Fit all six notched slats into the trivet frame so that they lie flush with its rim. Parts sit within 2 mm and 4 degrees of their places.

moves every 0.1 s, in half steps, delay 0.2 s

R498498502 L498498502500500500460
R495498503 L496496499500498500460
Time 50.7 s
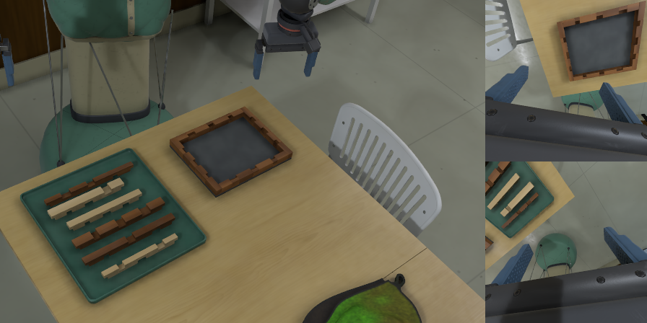C547 R401711470500600500402500478110e289675526 L550733525500600500402500478110e629697622

R491498506 L490496494500494500460
R475496516 L472496478500484500460
R453496529 L449498458500470500460
R429498541 L422498438500456498472
R411500551 L404496421500444498500e455466375
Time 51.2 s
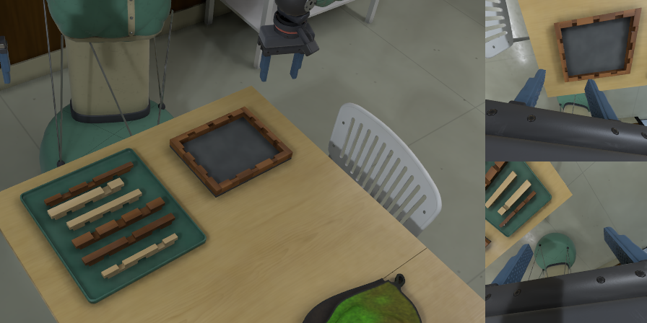C547 R398711473500600500402500478110e287676528 L547733521500600500405500470052e628696618

R412500553 L393498409500438500500e442464363
R423498548 L393500407498436500500e432466364
R446496535 L393510407498434500500e424474365
R472496521 L395518407498434500500e419480371
R490496510 L394528405498434500500e412488372
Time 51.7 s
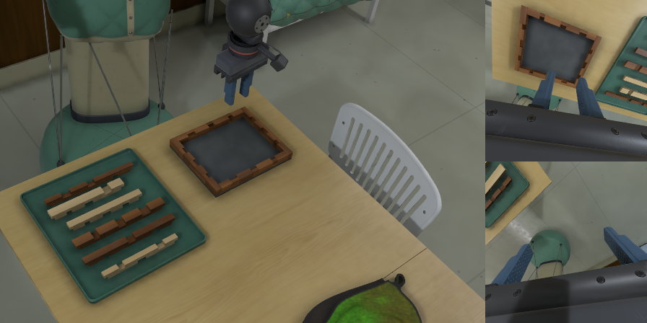C547 R377711485500600500402500478110e270685545 L519734497501600500436501423034e612686582

L394536405498434500500e407494378
L393540407498432500500e402498385
L393540407498432500500e395502389
R501496504 L395540409498434500500e392510395
L392542405498434500500e385514399
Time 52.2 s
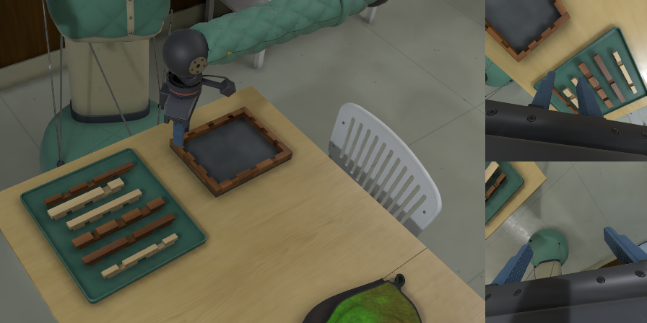C547 R375711485500600500402500478110e269686546 L494742475501600501485501401034e594683558

L397540408498436500500
L395540407496434501500
L418532426496448501500e393506434
L447520455498468500500e412460463
L470508474498480500500e411398487
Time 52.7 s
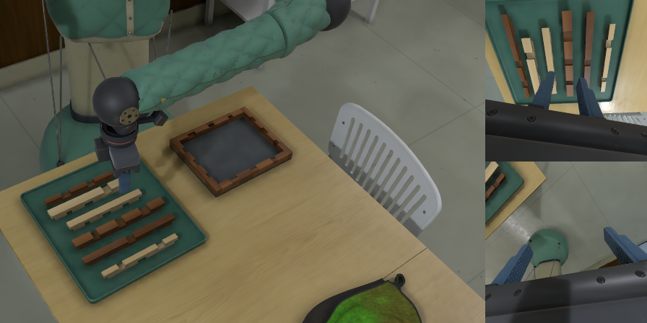C547 R375711485500600500402500478110e269686546 L467753450500600501541501409034e566686534

L479504480498482500500e405384497
L479502478498484500500e399402496
L481504478498486500500e410436494
L486504483498488500500e428464492
L492502492e451486491
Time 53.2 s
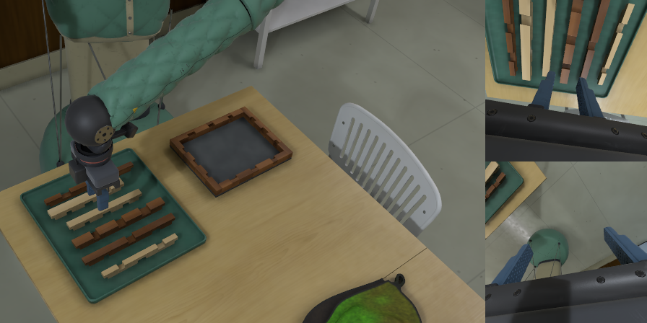C547 R375711486500600500402500478110e269686546 L458757443500600501557500418034e543663530

L498500498500496500500e471502490
L500496502
hold
hold
hold
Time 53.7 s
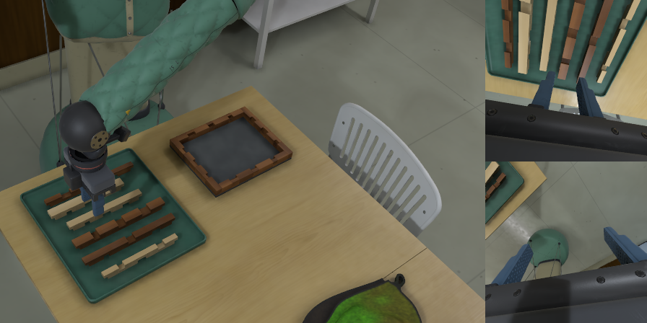C547 R375711486500600500402500478110e269686546 L456758441500600500562500421034e534655531

hold
R503494503 L503494503
R503494505
hold
hold
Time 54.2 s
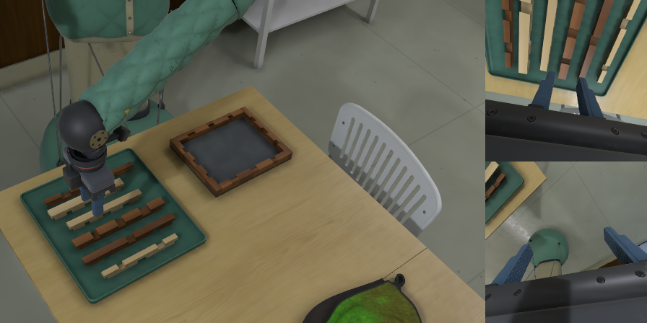C547 R375711486500600500402500478110e269686546 L456757441501600500561500421034e534655531

hold
L503502505
L508508508
L518524514e500516492
L522540517e500516492
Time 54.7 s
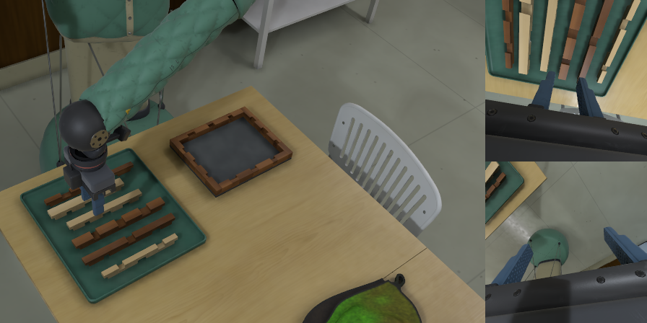C547 R375711486500600500402500478110e269686546 L457758441501600500561500421034e534655531

L523552519500500502500e500520490
L520558516e497526486
L513560511e490532482
L508558506e483534479
L503554503e481534478
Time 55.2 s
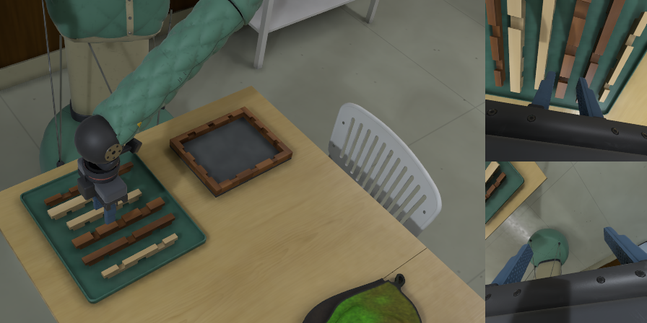C547 R375711486500600500402500478110e269686546 L461771445500600501561501421034e536656531

L500548502e481534478
L500532502e483530481
L503516503
L502502502498500500500
L500498502
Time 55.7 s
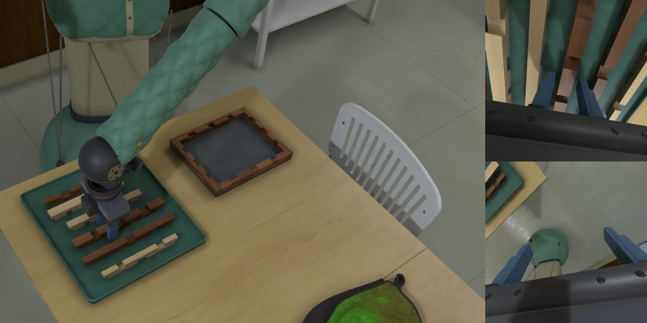C547 R375711486500600500402500478110e269686546 L462783445500600501561501421034e533661528

hold
L500498502500500500466
hold
hold
hold
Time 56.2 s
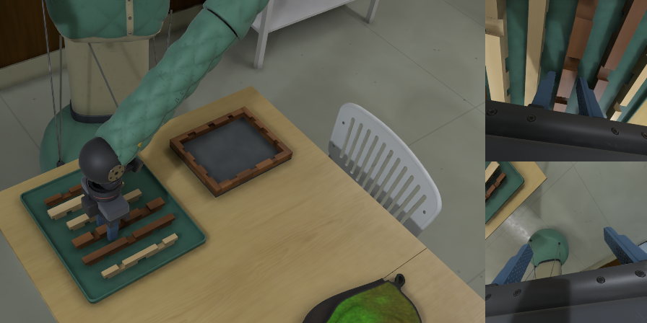C547 R375711486500600500402500478110e269686546 L462783445500600500561500421034e533661528

hold
hold
hold
hold
L500488502
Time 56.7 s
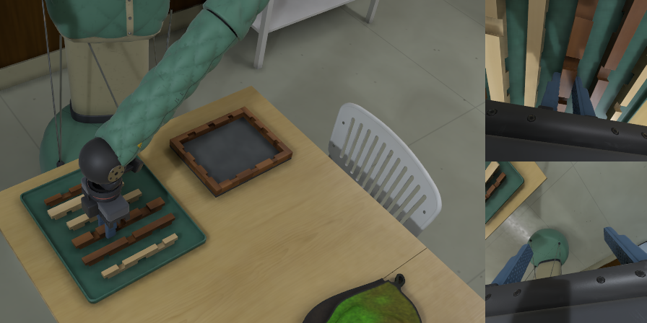C547 R375711486500600500402500478110e269686546 L462784445500600500561500421019e533661528

L501476504
L503452503
L505436505500504500500e502484508
L513440513500516500500
L522456526500530500500
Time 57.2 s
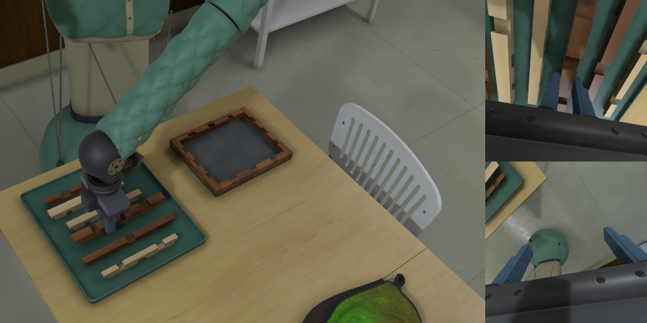C547 R375711486500600500402500478110e269686546 L462777445500600500561500421019e534659529

L543474544500552500500
L560490558500572500500e575514524
L574498571500586500500e591518531
L575496577502592500500e594522536
L575496575502594500500e593526538
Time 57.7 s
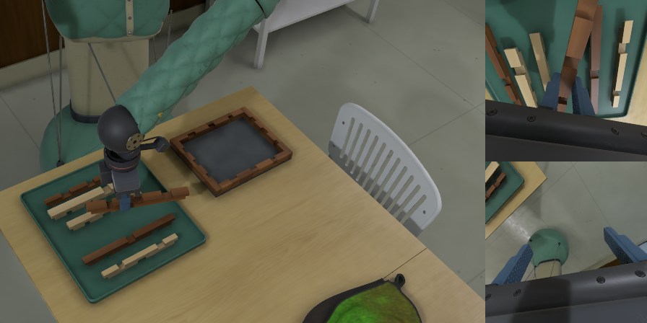C547 R375711486500600500402500478110e269686546 L472770455500600499522499402019e546654536

L577498577502596500500e594528544
L575496575502594500500e593528549
L575496575500594500500e588530552
L577498577500596500500e589532558
L577498579502596500500e586532561
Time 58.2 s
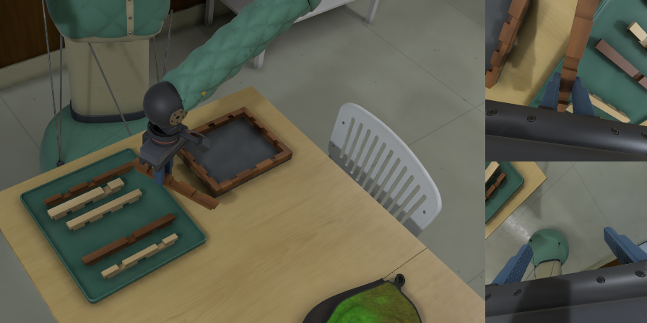C547 R375711486500600500402500478110e269686546 L490770474500600500443500418019e572658550

L577496577502594500500e580532564
L577498577502596500500e579534568
L577498577500596500500e574534573
L575498575500594500500e571534576
L575498575500594500500e565536580
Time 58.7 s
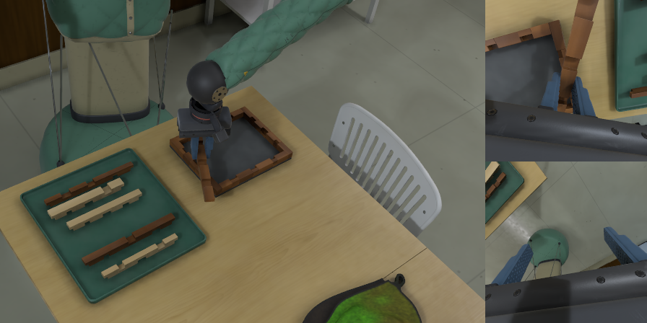C547 R375711486500600500402500478110e269686546 L510770494500600500401500490019e595664569

L572498574502592500500e566544581
L567502569502586500500e565568578
L559508560502576500500e557568571
L542522542500552500500e535548545
L526528525500532500500e514526517
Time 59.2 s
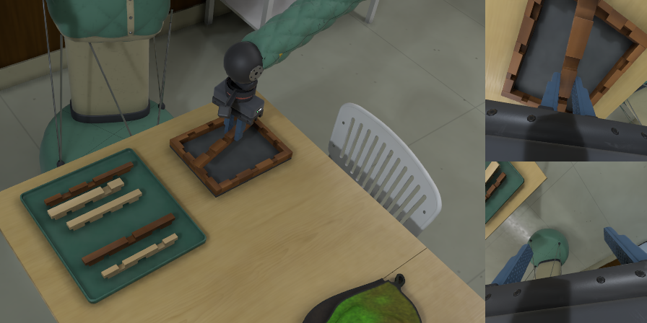C547 R375711486500600500402500478110e269686546 L528770512500600501424500565019e615675593

L511524514
L503514505500506498500
hold
hold
hold
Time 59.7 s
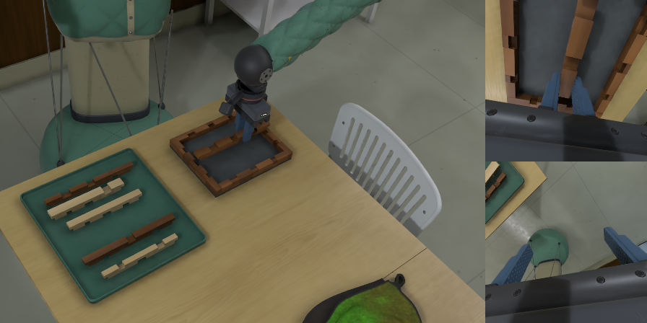C547 R375711486500600500402500478110e269686546 L533776517501600501439500579019e620682600

L500502500498498500500e500514492
L500508500498496500500e502524491
L500512500e504530491
L502512502e502526489
L500514502e502522489
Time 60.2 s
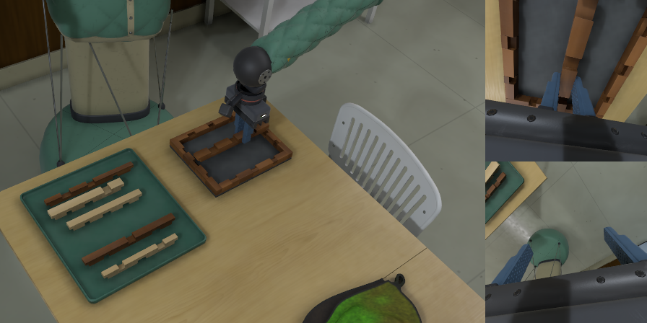C547 R375711486500600500402500478110e269686546 L533777516501600500438501578019e620685600

L500514502e500512490
L500514502
L500512502
L500510502
L500510502
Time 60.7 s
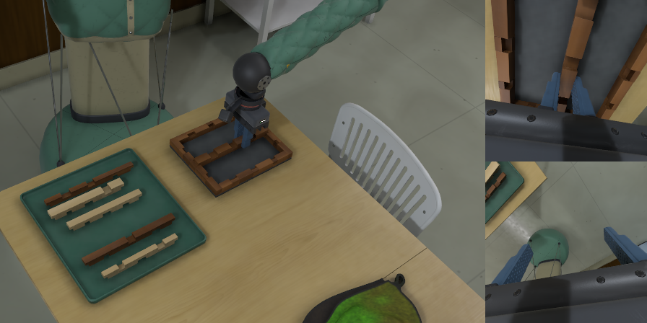C547 R375711486500600500402500478110e269686546 L533781516500600500438501578019e621689599

hold
hold
L500500502
hold
L500500502500500500514
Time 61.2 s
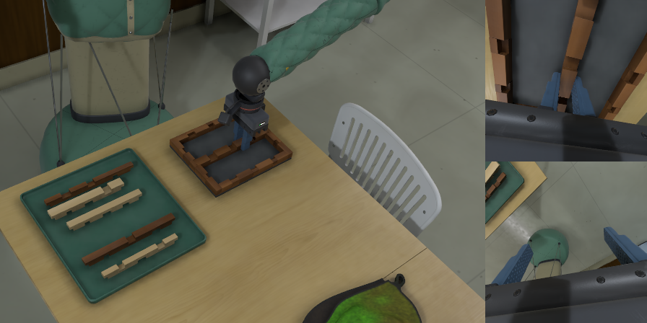C547 R375711486500600500402500478110e269686546 L533783516501600500438500578019e621690599

hold
hold
hold
L500496502
L500488502
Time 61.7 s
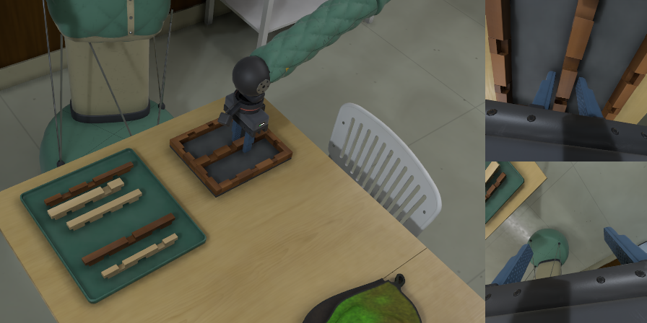C547 R375711486500600500402500478110e269686546 L533783516501600500438500578033e621690598

L500478502
L500456502
L498436498500500500496e497476503
L490436482e486470483
L479450462
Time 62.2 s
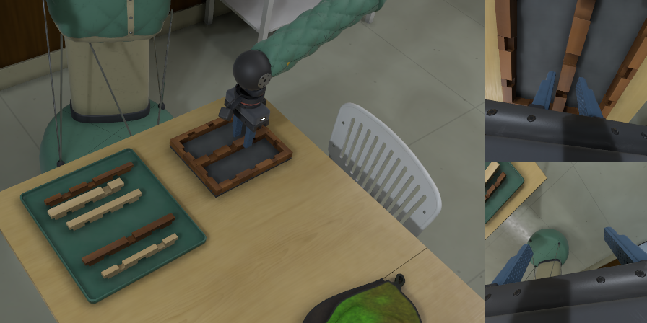C547 R375711486500600500402500478110e269686546 L533777516501600500438500578033e621689600

L462472431
L449490403e443478392
L437498385
L433496378
L433496378e417500379
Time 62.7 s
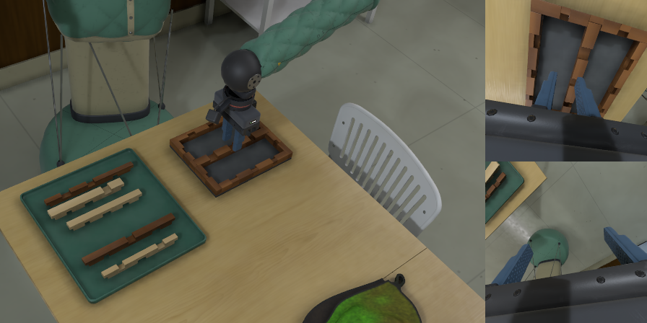C547 R375711486500600500402500478110e269686546 L524769499501600500438500579029e614682587

L433496376e412500385
L435498377e410508391
L435498377e407516396
L435498377498502500500e401522399
L435500377e398528404
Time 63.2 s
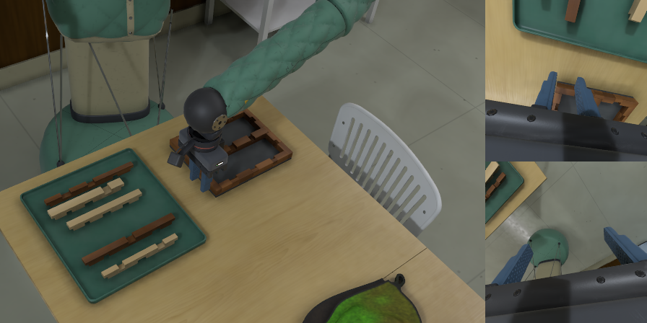C547 R375711486500600500402500478110e269686546 L507769467501600501438500578029e593680558

L446504395e408530420
L456506414e419530434
L474504447e445524457
L488500474e468518475
L498498492e482514486
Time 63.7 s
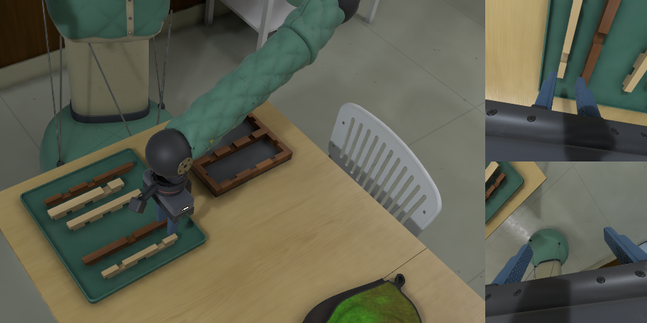C547 R375711486500600500402500478110e269686546 L492771440501600501439500579029e570684537

Le490516490
hold
hold
L498502498
L493508495
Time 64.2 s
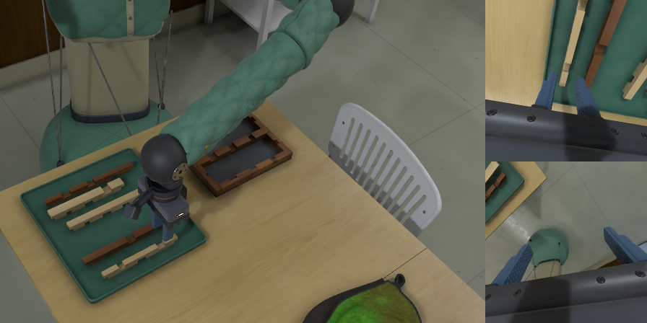C547 R375711486500600500402500478110e269686546 L491771437501600500439500579029e567685535

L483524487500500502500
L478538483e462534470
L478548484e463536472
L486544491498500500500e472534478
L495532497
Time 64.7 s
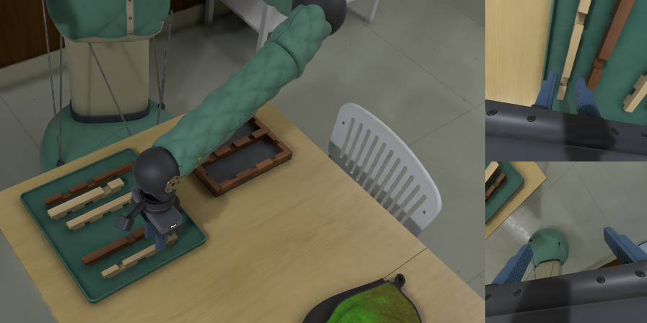C547 R375711486500600500402500478110e269686546 L487777434500600501439499579029e564689532

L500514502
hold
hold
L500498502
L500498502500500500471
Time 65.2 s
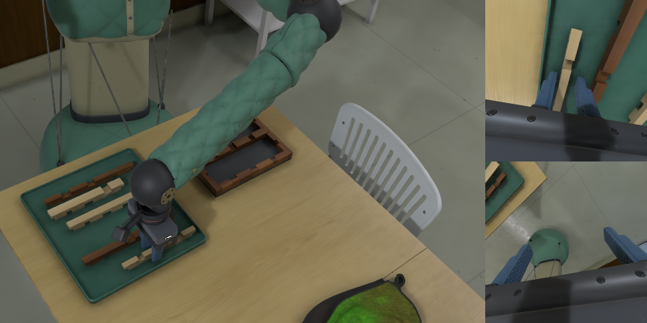C547 R375711486500600500402500478110e269686546 L486783433500600500439500579029e562692530

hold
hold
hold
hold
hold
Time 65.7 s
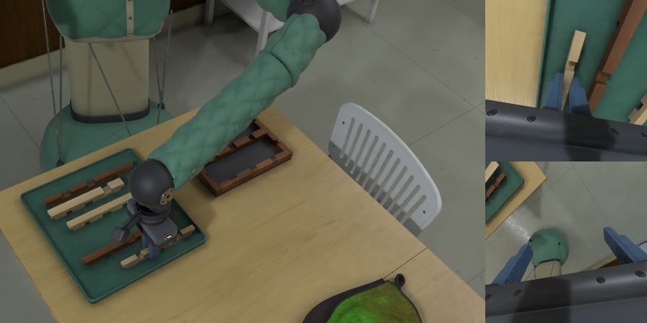C547 R375711486500600500402500478110e269686546 L486784433500600500439500579011e562692530

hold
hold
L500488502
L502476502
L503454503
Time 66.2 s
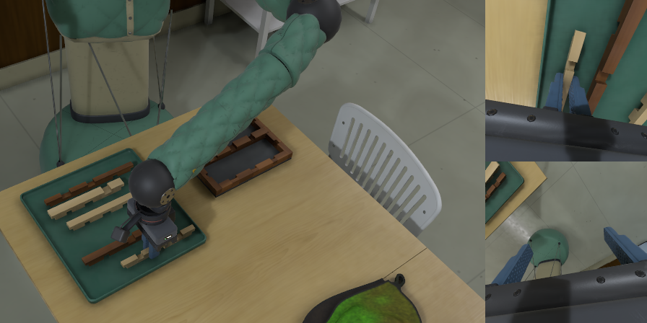C547 R375711486500600500402500478110e269686546 L486783433500600500439500579011e562692530

L504438507500498500500e494480501
L509438521500490500500e504472509
L521454540500480500500e520476518
L539474571500466500500e549478536
L553490597500454500500e569478552
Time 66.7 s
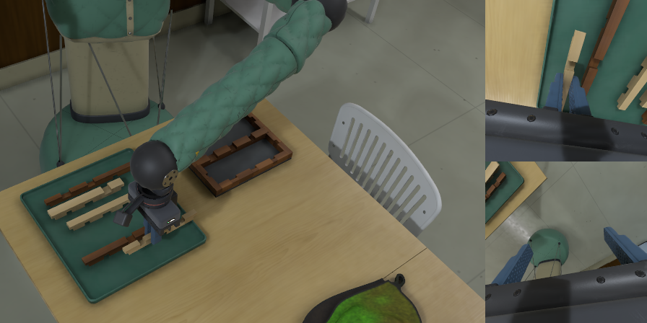C547 R375711486500600500402500478110e269686546 L487772436500600500435500576011e563686532

L563496617500446500500e581476566
L565498625500442500500e580478572
L566496627502440502500e579480576
L566498627502438502500e575484579
L568498626502438500500e575488586
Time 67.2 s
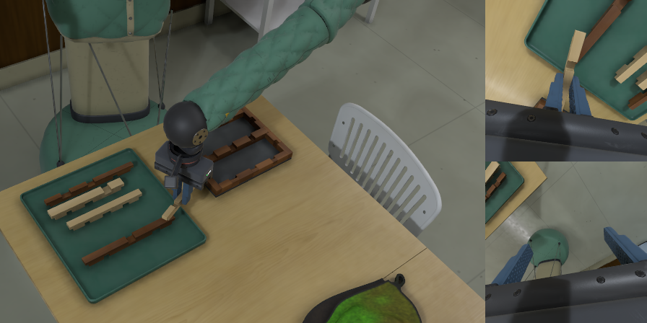C547 R375711486500600500402500478110e269686546 L502770465500600499407500536011e587676553

L568500626502440500500e571492588
L568498626502440500500e571496595
L568498628500438500500e571498603
L565498625500440500500e565508604
L565498623502440500500e566520608
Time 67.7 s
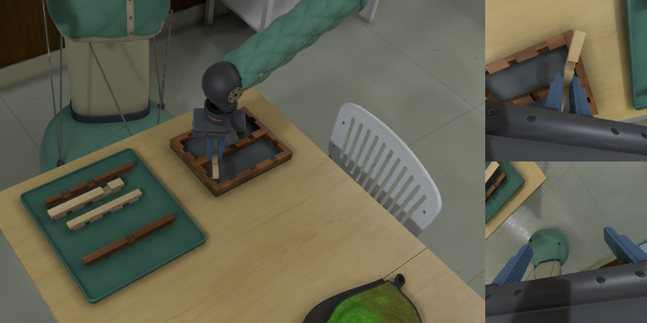C547 R375711486500600500402500478110e269686546 L518770494500600499401500488011e603673574

L561504617502444500500e568554608
L554510603502452500500e559564597
L539522571502466500500e541562564
L521526540502480500500e526556531
L511526520502490500500e512538508
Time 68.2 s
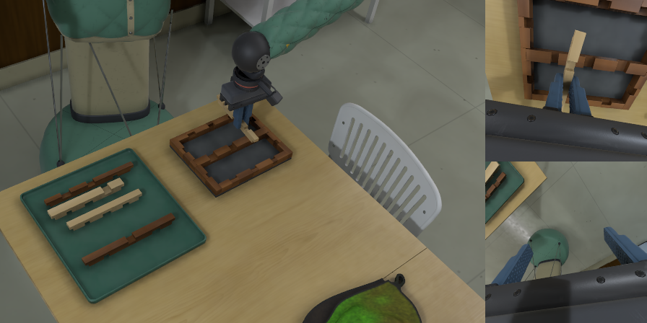C547 R375711486500600500402500478110e269686546 L533771523501600499417500444011e621681604

L504518507
hold
hold
hold
L498502502498500500500
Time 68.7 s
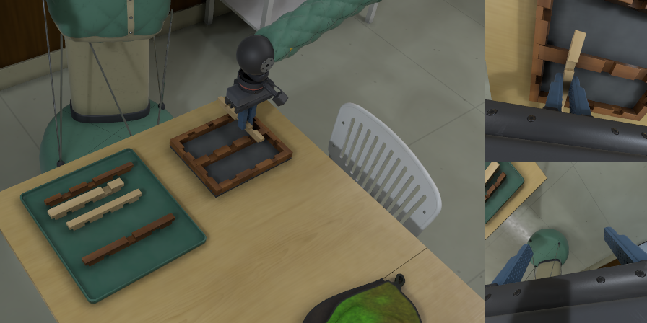C547 R375711486500600500402500478110e269686546 L535776526501600500421501438011e624689609

L498506502
L498510502
L500512502
L500514502
L500514502
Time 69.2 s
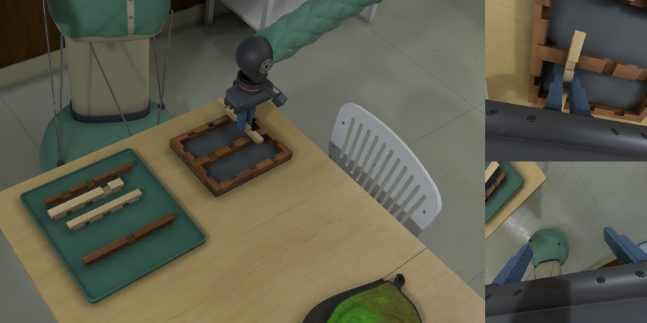C547 R375711486500600500402500478110e269686546 L534778526501600500421500438011e624690609

L500516502
L500516502
L500520502
L500524502
hold
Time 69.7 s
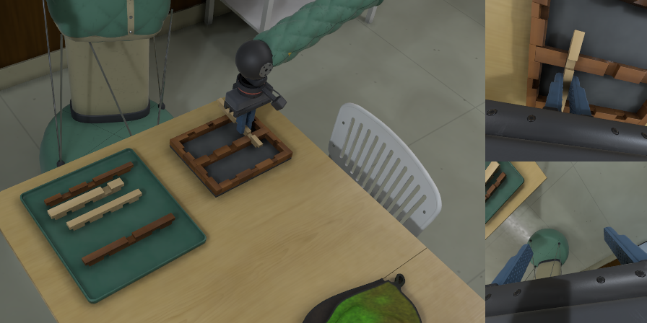C547 R375710486500600500402500478110e269686546 L534780526500600500421500438011e624691608

hold
hold
hold
L500508502
L500498502
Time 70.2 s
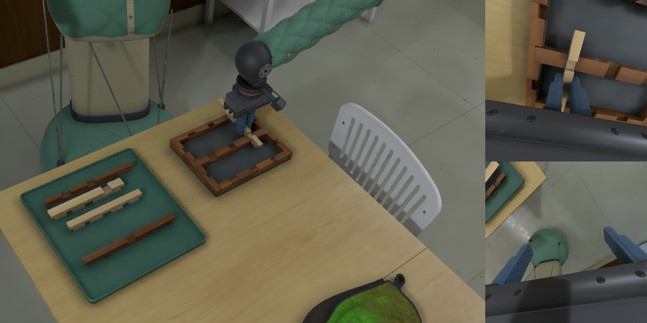C547 R375711486500600500402500478110e269686546 L534781526501600500421500438011e624691607

L500484502
L500472502e498486500
L499470504
L499480504
L501490504
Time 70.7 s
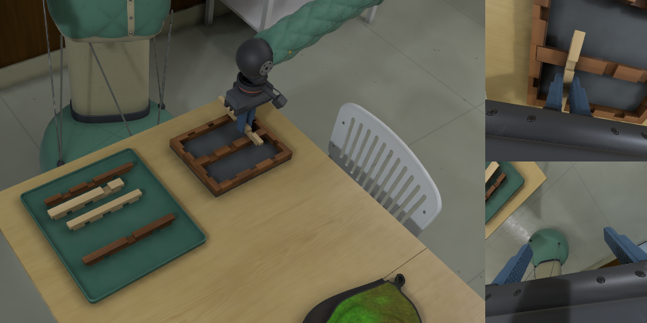C547 R375711486500600500402500478110e269686546 L534777526501600500421500438011e624690609

hold
hold
hold
hold
hold
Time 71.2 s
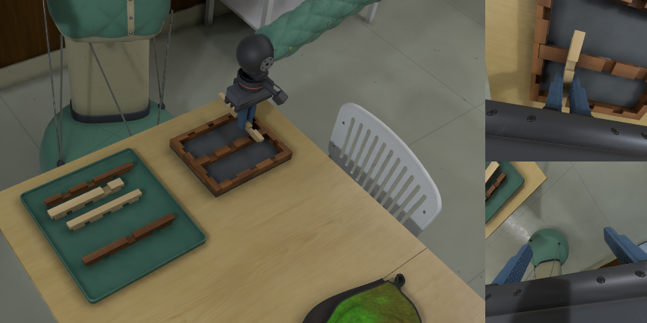C547 R375711486500600500402500478110e269686546 L534776527501600500421500438011e624689609

L500498502498500498500
L500500502495500495500
L498500502492500494500
L498500500492500494500
L500500500492500494500
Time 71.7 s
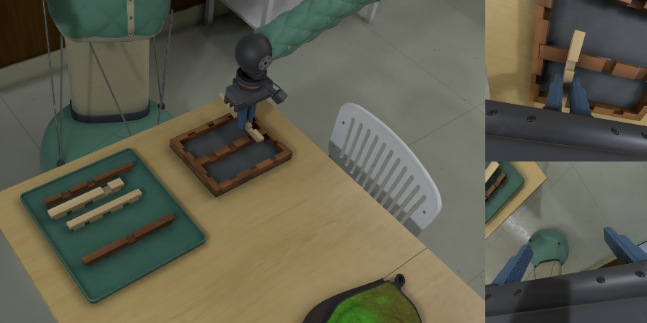C547 R375711486500600500402500478110e269686546 L534776527503600497421501438011e624689609

hold
L500500502495500497500
hold
hold
hold
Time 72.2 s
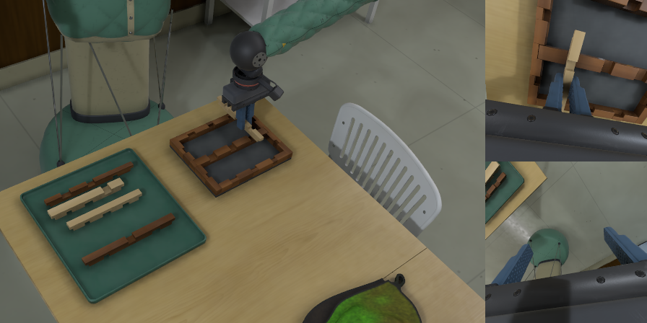C547 R375711486500600500402500478110e269686546 L534777526507599492421501438011e624689608

L502502502
L503508503502500502500
L501512504
L500514502500500500500
L500514502
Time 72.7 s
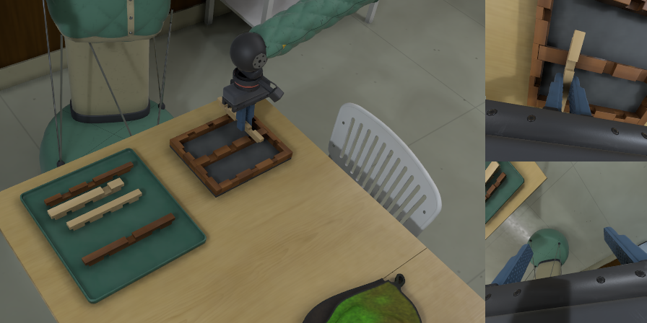C547 R375711486500600500402500478110e269686546 L534778527506600493421501438011e624690609

L500514502
L500516502
L500516502e497500486
L500520502
L500524502
